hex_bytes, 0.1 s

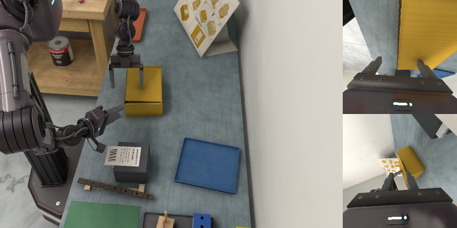R -172 898 760, 66 25 71, -33 94 -3, 35. L -158 925 923, 2 87 -50, 100 -1 2, 100. Base. Camera 1020, 1 77 64, 100 -2 0

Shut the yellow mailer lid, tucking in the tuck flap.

83D837701801856810ADB8177F882C800800800177800800800
